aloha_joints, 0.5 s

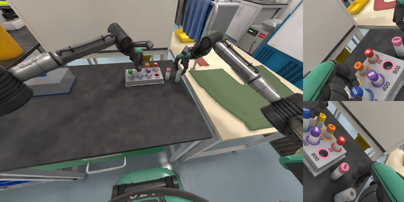R joints 64 47 -43 89 60 -70 8, 629 -249 899, -1 0 -100, 94 34 -1, 36, tips 15 22 124, 24 72 126, 6 73 125, -10 40 66, -21 39 60. L joints 94 20 -83 75 61 -60 39, 652 -17 922, 3 -3 -100, -93 38 -4, 17, tips 15 -31 124, 24 -63 125, 7 -64 125, -10 -42 56, -22 -42 51. Torso joints 207. Base. Head -8 42. Camera 154 -12 1249, 61 -10 -78, -14 -99 2
[1.642, 0.348, -1.456, 1.316, 1.064, -1.050, 0.676, 0.18, 0.015, -0.031, 0.124, 0.024, -0.063, 0.125, 0.007, -0.064, 0.125, -0.010, -0.042, 0.056, -0.022, -0.042, 0.051, 1.111, 0.827, -0.755, 1.545, 1.050, -1.226, 0.144, 0.38, 0.015, 0.022, 0.124, 0.024, 0.072, 0.126, 0.006, 0.073, 0.125, -0.010, 0.040, 0.066, -0.021, 0.039, 0.060, 0.207, 0.000, 0.000, 0.000, -0.138, 0.733]

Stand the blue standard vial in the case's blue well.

[1.619, 0.346, -1.463, 1.311, 1.045, -1.031, 0.681, 0.02, 0.017, -0.047, 0.119, 0.023, -0.055, 0.122, 0.006, -0.057, 0.122, -0.011, -0.043, 0.056, -0.022, -0.042, 0.051, 1.101, 0.826, -0.757, 1.541, 1.045, -1.213, 0.141, 0.38, 0.015, 0.021, 0.124, 0.024, 0.072, 0.125, 0.006, 0.073, 0.125, -0.010, 0.041, 0.067, -0.021, 0.039, 0.059, 0.207, 0.000, 0.000, 0.000, -0.138, 0.733]
